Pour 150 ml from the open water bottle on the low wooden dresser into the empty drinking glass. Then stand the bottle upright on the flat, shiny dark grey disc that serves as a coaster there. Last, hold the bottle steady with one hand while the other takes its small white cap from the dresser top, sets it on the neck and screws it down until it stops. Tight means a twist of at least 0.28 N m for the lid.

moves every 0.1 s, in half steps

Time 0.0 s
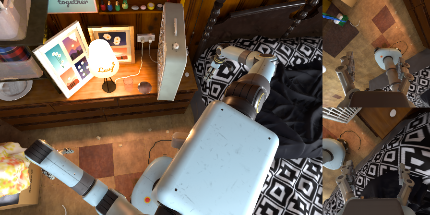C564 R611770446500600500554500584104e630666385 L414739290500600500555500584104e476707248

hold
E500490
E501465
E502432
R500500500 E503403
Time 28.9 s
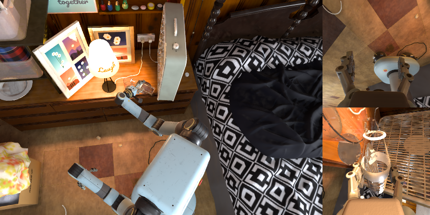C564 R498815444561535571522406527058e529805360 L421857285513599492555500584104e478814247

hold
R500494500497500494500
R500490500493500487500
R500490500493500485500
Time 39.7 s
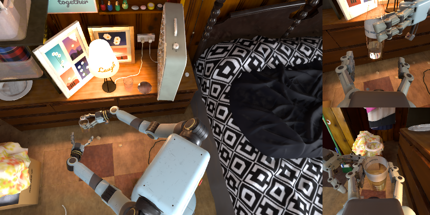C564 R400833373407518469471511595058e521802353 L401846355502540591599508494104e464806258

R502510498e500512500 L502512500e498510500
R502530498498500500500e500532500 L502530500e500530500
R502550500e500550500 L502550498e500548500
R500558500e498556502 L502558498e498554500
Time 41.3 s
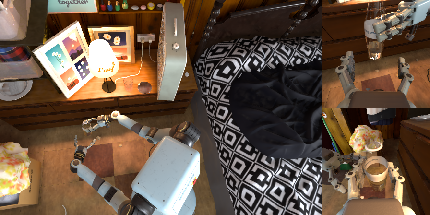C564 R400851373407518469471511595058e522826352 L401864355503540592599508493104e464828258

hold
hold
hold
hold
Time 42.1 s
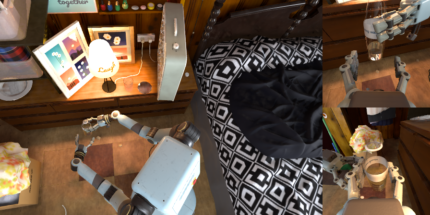C564 R400850373407518469471511595058e522826352 L402865358503540592599509493090e464828260

R507470503 L506510566502498500500
R507472503 L502508574
R506480503 L504508566
L502506553
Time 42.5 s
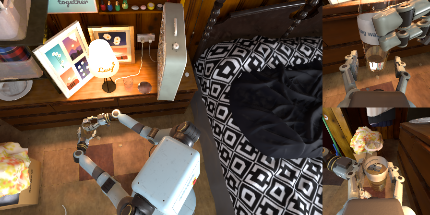C564 R402845374407519470471511595058e524827351 L402867372502539592599509494090e460821270

R500494500 L501506537498500500500
L502502523
L500500512
L501500506
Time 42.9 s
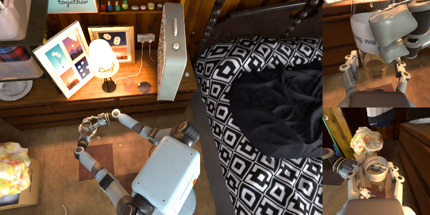C564 R401845374407518470471511595058e524827351 L402868377502540592599509494090e457817275

hold
hold
L500498498500500500466
hold
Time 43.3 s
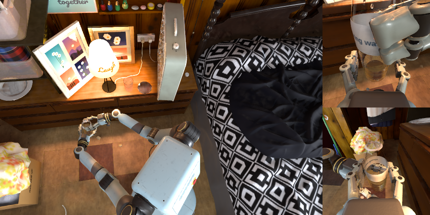C564 R401845374407518469471511595058e524827351 L402868377502540592599509494087e457816275

hold
hold
hold
hold
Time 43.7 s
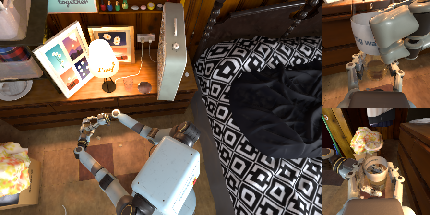C564 R401845374407518469471511595058e523827352 L403868377502540592599509494059e457816275

hold
L500498500500500500494
hold
hold
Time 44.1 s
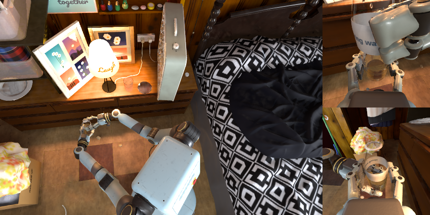C564 R401845374407518469471511595058e523827352 L403868377503540592599509493058e457816275

hold
hold
hold
hold
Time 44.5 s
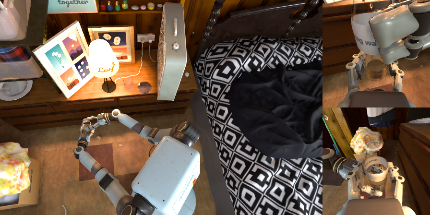C564 R401845374407518469471511595059e523827352 L403868377503540592599509493058e457816275

hold
hold
hold
hold
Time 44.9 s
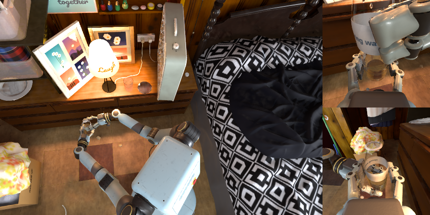C564 R401845374407518469471511595059e523827352 L403868377503540592599509493058e457816275

R502500500500500500529
hold
L500496500
hold
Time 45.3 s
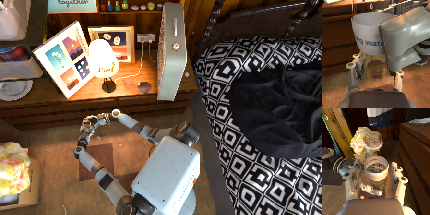C564 R402845374407518469471511595083e524827352 L402867377502540592599509494057e457816275

hold
hold
hold
hold
